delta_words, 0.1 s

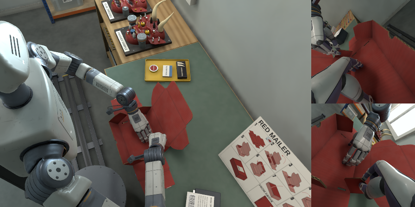R 15 1104 459, 24 97 10, -13 -7 99, 0, tips 14 43 121, 17 54 123, 7 45 63, -10 42 56, -22 42 51. L -80 1166 565, 12 99 4, -45 2 89, 96, tips 15 10 124, 21 -102 125, 4 -105 125, -13 -102 122, -29 -102 104. Camera 1181, 0 84 54, 100 0 0

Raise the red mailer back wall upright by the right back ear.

R left 19 down 13 away 2 tipaway 3 cw 7 tipright 2t507532481i508466478m500500500r500501499l500500500 L left 2 down 11 away 2 tipaway 1 tipleft 1 close 13t502491503i499501501m499507502r500500500l500500500
